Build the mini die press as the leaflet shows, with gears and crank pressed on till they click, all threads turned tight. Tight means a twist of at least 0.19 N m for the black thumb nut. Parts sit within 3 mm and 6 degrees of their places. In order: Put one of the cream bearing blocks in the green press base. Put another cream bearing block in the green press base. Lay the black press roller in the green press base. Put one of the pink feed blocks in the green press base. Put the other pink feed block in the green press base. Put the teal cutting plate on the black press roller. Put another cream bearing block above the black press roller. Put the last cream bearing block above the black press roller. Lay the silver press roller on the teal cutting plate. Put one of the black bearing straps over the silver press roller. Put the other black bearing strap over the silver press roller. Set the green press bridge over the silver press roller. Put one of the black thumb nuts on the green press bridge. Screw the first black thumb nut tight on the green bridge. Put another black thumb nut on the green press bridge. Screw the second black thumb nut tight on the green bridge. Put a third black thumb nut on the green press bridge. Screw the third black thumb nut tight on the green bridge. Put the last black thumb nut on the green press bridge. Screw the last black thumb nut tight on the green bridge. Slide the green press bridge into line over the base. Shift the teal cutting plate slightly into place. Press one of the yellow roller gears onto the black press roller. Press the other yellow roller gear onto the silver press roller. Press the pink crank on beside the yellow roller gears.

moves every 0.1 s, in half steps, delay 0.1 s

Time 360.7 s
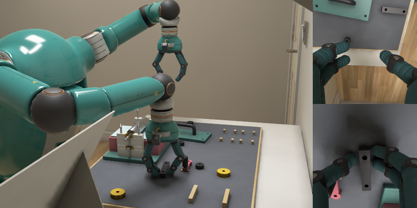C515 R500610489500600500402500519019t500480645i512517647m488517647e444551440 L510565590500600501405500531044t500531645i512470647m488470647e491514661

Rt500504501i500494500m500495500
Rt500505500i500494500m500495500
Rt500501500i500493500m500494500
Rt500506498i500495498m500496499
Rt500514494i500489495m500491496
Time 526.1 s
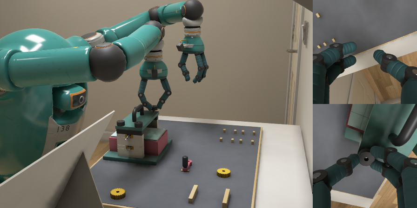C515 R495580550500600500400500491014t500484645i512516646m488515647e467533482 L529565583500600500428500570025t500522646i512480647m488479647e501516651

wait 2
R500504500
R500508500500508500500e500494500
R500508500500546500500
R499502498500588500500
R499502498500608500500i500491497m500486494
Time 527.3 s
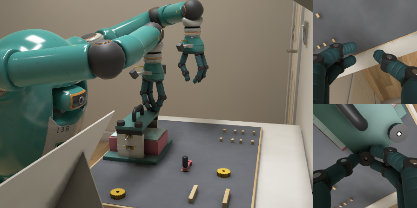C515 R495581550500600500462500592014t500484645i512515646m488514647e467531481 L529565583500600500428500570025t500522646i512480647m488479647e501516651

R500500500501612502500t500517493i500489496m500485494
R502500499501612502500t500519491i500488495m500484493
R502502499500614500500
R500500500500614500500t500519492e499484503
R500500500500614500500m500484494
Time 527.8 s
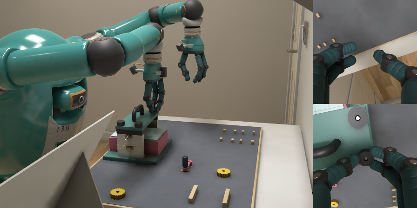C515 R495581550500600500551500586013t500484645i512515646m488514646e467529481 L529565583500600500428500570025t500522646i512480647m488479647e501516651

R502500499500612500500
R502500499500612500500
R502500499500614500500e498484501
R502500499500614500500
R502500499500612500500
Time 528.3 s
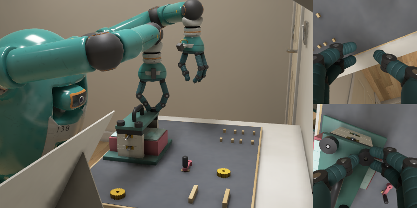C515 R494581550500600500600500499013t500484645i512515646m488514646e466525481 L529565583500600500428500570025t500522646i512480647m488479647e501516651

R502500499500612500500
R502500499501614502500e496482502
R502500499501614502500
R502500499500614500500
R502500499500612500500
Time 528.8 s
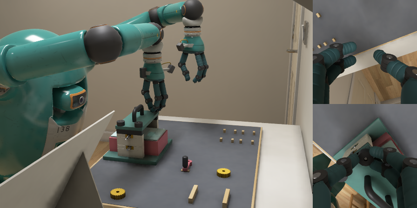C515 R495581550500600500541500409013t500484645i512515646m488514646e465521482 L529565583500600500428500570025t500522646i512480647m488479647e501516651

R502500499500606500500t500517492i500490496m500486494e494470507
R502500499500568500500t500516493i500492497m500487495
R502500499500526500500t500515494m500488496
Rt500517493i500491497m500487495
Rt500514495i500493498m500489496
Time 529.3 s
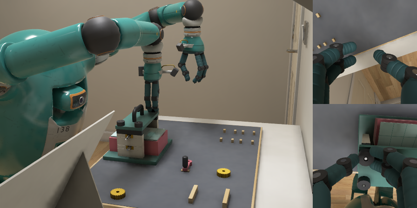C515 R495581551500600500480500402014t500484645i512515646m488514647e465517483 L529565583500600500428500570025t500522646i512480647m488479647e501516651

Rt500511496i500494498m500491497
Rt500504499i500498499m500497499
Rt500499500i500501500m500501500
Rt500498500i500502500m500502500
Rt500497500i500503500m500503500
R500500500t500497500i500503500m500503500
Rm500503500
Ri500501500m500503500
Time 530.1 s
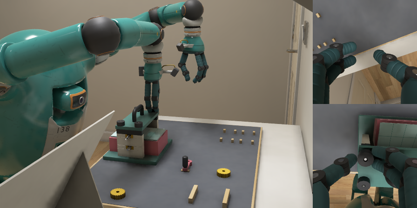C515 R495581550500600500480500402023t500479646i512519646m488519647e465517483 L529565583500600500428500570025t500522646i512480647m488479647e501516651

hold
Rt500500499i500501500
R500498500
R500492500
R501486502500492500500
R501488502500456500500
R498496501500416500500e502506499
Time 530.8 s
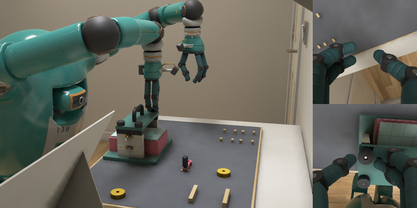C515 R495580550500600500482500402024t500479645i512520646m488520647e464517483 L529565583500600500428500570025t500522646i512480647m488479647e501516651

R497500499500396500500
R497500499500392500500
R499500498500392500500
R499500498499392498500
R499500498499394498500e503508501
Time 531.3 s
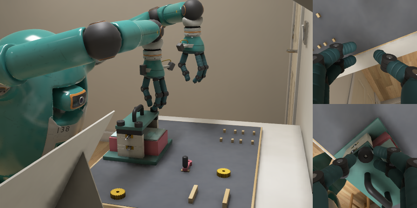C515 R495579550499600500566500425024t500479645i512520646m488521647e465521482 L529565583500600500428500570025t500522646i512480647m488479647e501516651

R499502498500392500500
R499500498500392500500
R499500498500392500500
R500500500500392500500e502510499
R500502500500392500500
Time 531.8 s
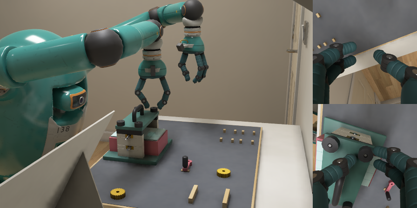C515 R494579550500600500599500514024t500479645i512520646m488521647e466524481 L529565583500600500428500570025t500522646i512480647m488479647e501516651

R502500499500392500500
R502500499500392500500
R502500499500392500500e501506502
R502500499500394500500
R502500499499392498500
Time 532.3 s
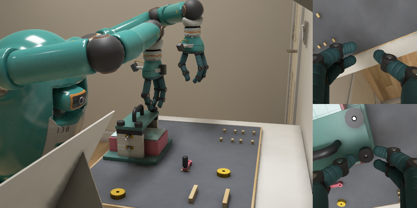C515 R495579550499600500542500591024t500479645i512520646m488521647e467528481 L529565583500600500428500570025t500522646i512480647m488479647e501516651

R502502499500392500500
R502500499500390500500
R503500501500392500500e501504502
R501500502500392500500
R501500502500392500500
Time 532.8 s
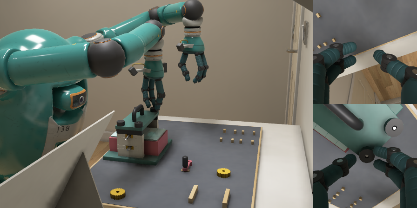C515 R495579550499600500439500579024t500479645i512520646m488521647e467530482 L529565583500600500428500570025t500522646i512480647m488479647e501516651

R501500502500392500500
R501500502501392497500
R501500502502392499500e501500502
R500500500500392500500
R500500500499392498500
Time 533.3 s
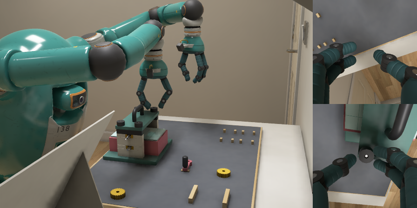C515 R496579550499600500400499491024t500479645i512520646m488521647e467532482 L529565583500600500428500570025t500522646i512480647m488479647e501516651

R499500503500392500500
R499500503500392500500
R498502501500400500500i500501500m500499499
R498508501500436500500t500504499i500498500m500495499
R498514501500476500500t500501501i500499501m500499500
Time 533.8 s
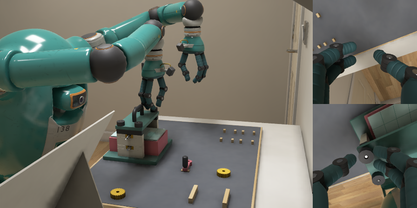C515 R495579550499600500443499418024t500479645i512520646m488520647e468534483 L529565583500600500428500570025t500522646i512480647m488479647e501516651

R500512500t500505499i500496499m500496499
Rt500499500i500499500m500501500
Rt500499500
Ri500497501
R500500500i500496500
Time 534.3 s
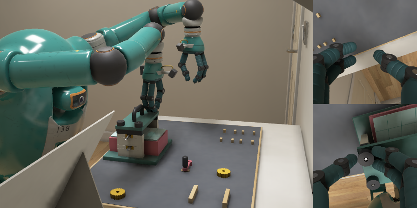C515 R495581550499600500452499412021t500480645i512518646m488518646e468536483 L529565583500600500428500570025t500522646i512480647m488479647e501516651

Ri500495500
Ri500499500
Rt500506498i500495498m500496499
Rt500511496i500492496m500492497
R500500500500508500500t500506498i500495498m500495499e499492498
R500500500500546500500t500507498i500494498m500495499e499490498
R500500500500588500500t500508497i500493497m500494498
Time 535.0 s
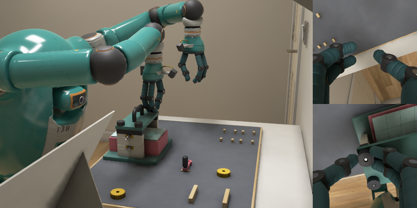C515 R495582550500600500440499420016t500482644i512515646m488517646e468534482 L529565583500600500428500570025t500522646i512480647m488479647e501516651

R502500499500608500500t500508497i500492497m500492497
R502500499500612500500t500509497
R502500499500612500500i500491497m500491497e499492498
R502500499500612500500t500511496i500490497m500490497
R502498499500612500500t500512495i500489496m500488496
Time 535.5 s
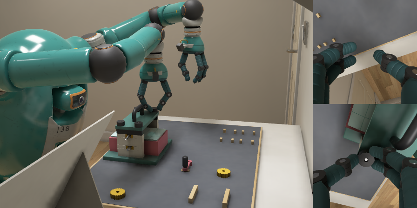C515 R495582550500600500400500498015t500483644i512514646m488517646e468534482 L529565583500600500428500570025t500522646i512480647m488479647e501516651

R502498499500612500500t500513495i500488496
R502500499500612500500e498490496
R502500499500614500500
R502498499500614500500
R502498499500614500500
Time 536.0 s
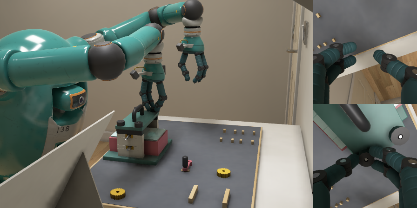C515 R495582550499600500456500590015t500484644i512514646m488517646e467532481 L529565583500600500428500570025t500522646i512480647m488479647e501516651

R502500499500614500500e498490496
R502500499500612500500
R502498499500612500500
R502498499498612501500e498486501
R502500499498614501500
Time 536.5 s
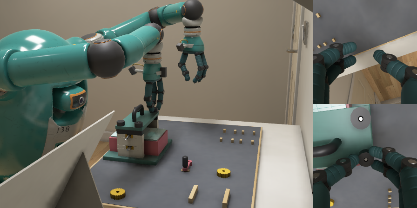C515 R494582550499600500546500589014t500484644i512514646m488516646e467531481 L529565583500600500428500570025t500522646i512480647m488479647e501516651

R502498499500614500500
R502498499499614498500
R502500499500612500500e497486499
R502498499500612500500
R502498499500612500500
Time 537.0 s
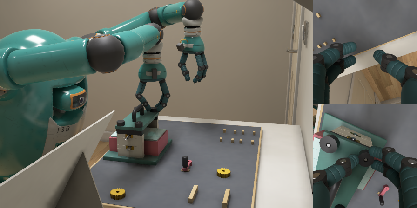C515 R494582550500600500600500495014t500483645i512514646m488516646e467527481 L529565583500600500428500570025t500522646i512480647m488479647e501516651

R502500499500612500500
R502498499500614500500e497480503
R502498499500614500500
R500498500500612500500
R500498500501612502500t500511496i500492497m500490497
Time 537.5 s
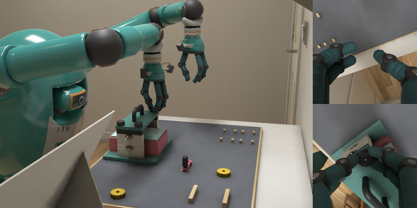C515 R495582551500600500556500417014t500483645i512513646m488516646e466524482 L529565583500600500428500570025t500522646i512480647m488479647e501516651

R500498500501606502500t500509496i500493497m500492497e497482503
R500498500500568500500
Ri500494497
hold
hold
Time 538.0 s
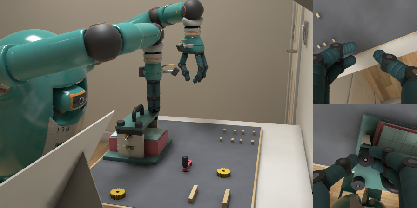C515 R495582550500600500498500400015t500483645i512514646m488516646e466521482 L529565583500600500428500570025t500522646i512480647m488479647e501516651

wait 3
R498496501
hold
hold
Rt500507497i500494498m500493497
Rt500502499i500498499m500498499
Rt500499500i500501500m500501500
Rt500498500i500502500m500502500
Rt500498500i500502500m500502500
hold
R500500500t500500499
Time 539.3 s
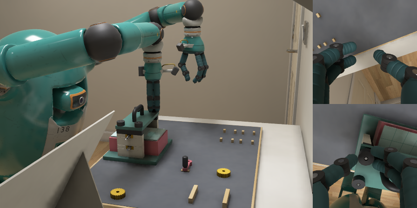C515 R495581551500600500499500400021t500480645i512517646m488519646e465521482 L529565583500600500428500570025t500522646i512480647m488479647e501516651

R500492500t500501500
R500486500500494500500
R500490500500454500500i500501500
R499498498500412500500t500499501i500503500
R497502499500392500500t500498500m500501500
R497500499500388500500t500498500e503510501
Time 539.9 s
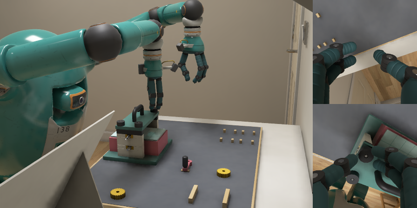C515 R495579551500600500530500405021t500481645i512518646m488519646e466522482 L529565583500600500428500570025t500522646i512480647m488479647e501516651

R497500499500388500500
R499500498499388498500
R499502498500388500500
R499500498500388500500
R501500497500388500500e502510499
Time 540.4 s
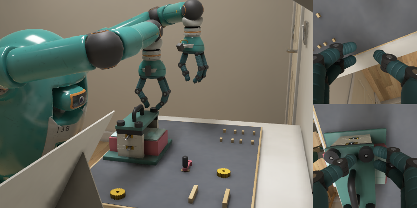C515 R494579550500600500597500477024t500479645i512520646m488520646e466526481 L529565583500600500428500570025t500522646i512480647m488479647e501516651

R501500497500388500500
R502500499500388500500
R502500499500388500500e501506502
R502500499499388498500
R502500499500388500500
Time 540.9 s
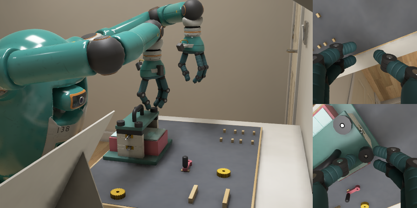C515 R495579550500600500562501579024t500479645i512520646m488520646e467529481 L529565583500600500428500570025t500522646i512480647m488479647e501516651

R500502500500386500500
R502498499500388500500
R502498499500388500500e502502504
R503500501500388500500
R501500502500388500500
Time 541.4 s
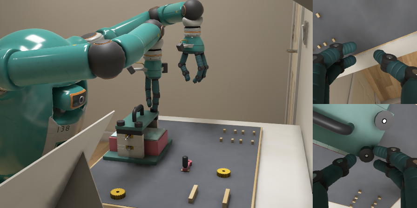C515 R495579550499600500463500593024t500479645i512520646m488520646e467531482 L529565583500600500428500570025t500522646i512480647m488479647e501516651

R501500502500388500500
R501500502500388500500
R501500502502386499500e501500502
R501500502502388499500
R501500502499388498500
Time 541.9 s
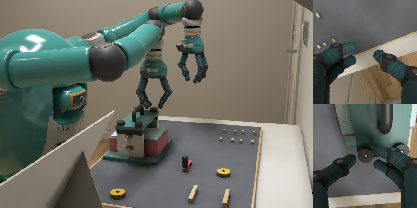C515 R495579550499600500403499526024t500479645i512520646m488520646e467533482 L529565583500600500428500570025t500522646i512480647m488479647e501516651

R501502502499388498500
R499500503500388500500
R498500501500388500500
R498502501500396500500t500499500e500500500
R498510501500434500500t500503499i500497499m500497499
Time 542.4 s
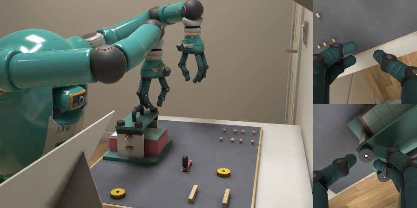C515 R495579550500600500435500424024t500479645i512520646m488520646e468535483 L529565583500600500428500570025t500522646i512480647m488479647e501516651

R500514500500474500500t500501500i500499500m500499500
R500512500t500504499i500496499m500497499
Rt500510497i500492498m500493498
Rt500514495i500488496m500489497
Rt500508498i500493498m500494499
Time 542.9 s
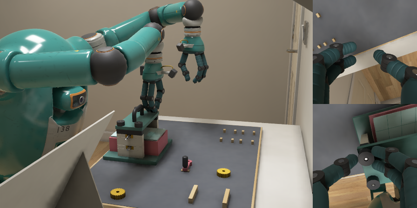C515 R495582551500600500452499412016t500483644i512517646m488516645e468536483 L529565583500600500428500570025t500522646i512480647m488479647e501516651

Rt500508498i500493498m500494499
R500500500500508500500
R500500500500546500500t500509497i500492498
R502500499500588500500m500493498
R501500497500608500500
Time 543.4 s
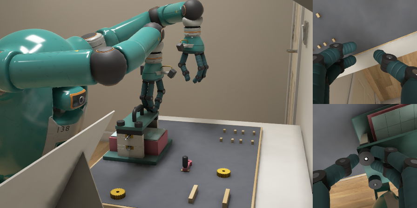C515 R495581550500600500433500425016t500483645i512516646m488516646e468536483 L529565583500600500428500570025t500522646i512480647m488479647e501516651

R501500497500612500500e499494498
R501500497500612500500
R501500497500612500500
R499500498500614500500e500494500
R499500498500614500500
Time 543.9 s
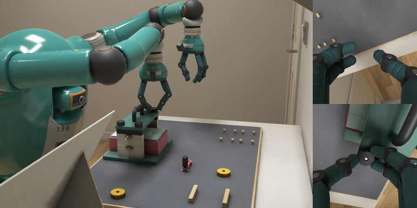C515 R495581550500600500400500508016t500483645i512516646m488516646e468535482 L529565583500600500428500570025t500522646i512480647m488479647e501516651

R499500498500612500500
R499500498501612502500e500490500
R499500498501612502500
R499500498500612500500
R499500498500614500500
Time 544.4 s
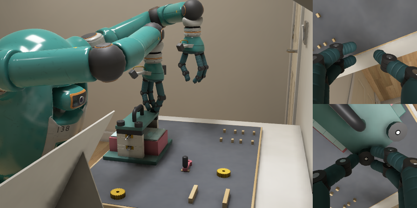C515 R495581550500600500466500594015t500483645i512516646m488516646e467533481 L529565583500600500428500570025t500522646i512480647m488479647e501516651

R500500500500612500500
R498500501500612500500e499490498
R498500501500612500500t500511496i500490497m500492497
R498500501501612502500m500491497
R500500500501614502500
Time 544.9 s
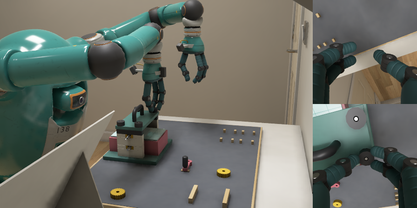C515 R494581550500600500563500577015t500483645i512516646m488516646e467531481 L529565583500600500428500570025t500522646i512480647m488479647e501516651

R500500500500614500500t500509497i500492497m500493498e498486501
R501500502500612500500
R501500502500612500500t500511496i500491496m500492497
R500500500500612500500t500512495i500490496
R501500502500612500500t500510496i500492497m500494497e498486501
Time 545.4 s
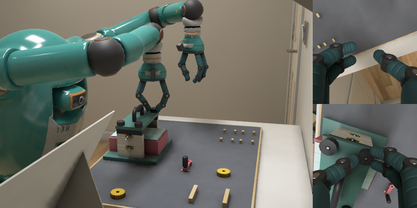C515 R494581550500600500599500485015t500483645i512516646m488515646e467529482 L529565583500600500428500570025t500522646i512480647m488479647e501516651

R501500502500614500500
R501500502500612500500m500493497
R503500501500612500500m500493498
R502500499500612500500e497486499
R502500499500606500500
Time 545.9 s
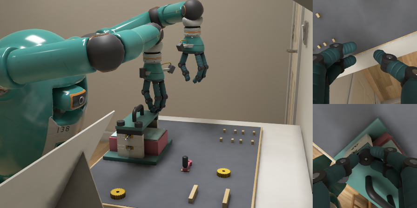C515 R495582551500600500547500412015t500483645i512516646m488515646e467527482 L529565583500600500428500570025t500522646i512480647m488479647e501516651

R500498500500566500500
R500500500500526500500
R500500500
hold
hold
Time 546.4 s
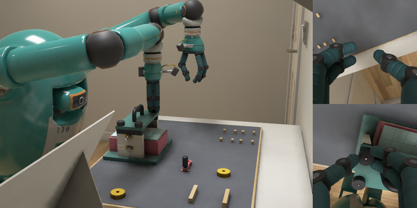C515 R495582551500600500498500400015t500483645i512516646m488515646e466525482 L529565583500600500428500570025t500522646i512480647m488479647e501516651

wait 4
Rt500505498i500496499m500497499
Rt500499500i500499500m500499500
Rt500498500i500501500m500502500
Rt500498500i500503500m500503500
hold
Rt500499500
R500496500
R500490500t500499500i500501500m500501500
R500488500500476500500m500502500
